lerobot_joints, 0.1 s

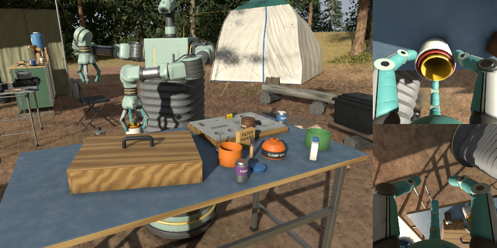R joints 104 83 -82 133 -122 132 94, 303 -385 238, 0 0 -100, 0 100 0, 60, tips 0 -38 146, 33 19 147, -33 19 147. L joints 84 13 -95 93 -128 102 33, 479 4 68, 0 1 -100, 96 -27 0, 75, tips 0 45 147, 39 -23 146, -40 -23 147. Torso joints 353. Base. Camera 1466 670 462, -88 -36 -32, -37 93 -2
{"right_j1.pos": 104.2, "right_j2.pos": 82.9, "right_j3.pos": -82.4, "right_j4.pos": 132.6, "right_j5.pos": -121.9, "right_j6.pos": 131.8, "right_j7.pos": 93.8, "right_grip.pos": 42, "right_thumb_x.pos": 0.0, "right_thumb_y.pos": -38.0, "right_thumb_z.pos": 146.2, "right_index_x.pos": 32.7, "right_index_y.pos": 18.8, "right_index_z.pos": 146.8, "right_middle_x.pos": -33.2, "right_middle_y.pos": 19.1, "right_middle_z.pos": 146.9, "left_j1.pos": 84.2, "left_j2.pos": 13.3, "left_j3.pos": -94.9, "left_j4.pos": 93.4, "left_j5.pos": -127.9, "left_j6.pos": 101.7, "left_j7.pos": 33.1, "left_grip.pos": 52, "left_thumb_x.pos": 0.0, "left_thumb_y.pos": 45.3, "left_thumb_z.pos": 146.6, "left_index_x.pos": 38.8, "left_index_y.pos": -22.5, "left_index_z.pos": 146.4, "left_middle_x.pos": -39.6, "left_middle_y.pos": -22.8, "left_middle_z.pos": 146.6, "t1.pos": 352.7, "forward.pos": 0.0, "left.pos": 0.0, "turn_left.pos": 0.0}

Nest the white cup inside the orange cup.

{"right_j1.pos": 104.2, "right_j2.pos": 82.9, "right_j3.pos": -82.4, "right_j4.pos": 132.6, "right_j5.pos": -121.9, "right_j6.pos": 131.8, "right_j7.pos": 93.8, "right_grip.pos": 42, "right_thumb_x.pos": 0.0, "right_thumb_y.pos": -38.2, "right_thumb_z.pos": 146.3, "right_index_x.pos": 33.1, "right_index_y.pos": 18.9, "right_index_z.pos": 146.1, "right_middle_x.pos": -33.1, "right_middle_y.pos": 18.6, "right_middle_z.pos": 146.1, "left_j1.pos": 84.2, "left_j2.pos": 13.3, "left_j3.pos": -94.9, "left_j4.pos": 93.4, "left_j5.pos": -127.9, "left_j6.pos": 101.7, "left_j7.pos": 33.1, "left_grip.pos": 40, "left_thumb_x.pos": 0.0, "left_thumb_y.pos": 28.4, "left_thumb_z.pos": 143.1, "left_index_x.pos": 18.8, "left_index_y.pos": -11.1, "left_index_z.pos": 141.0, "left_middle_x.pos": -18.8, "left_middle_y.pos": -10.5, "left_middle_z.pos": 141.2, "t1.pos": 352.7, "forward.pos": 0.0, "left.pos": 0.0, "turn_left.pos": 0.0}
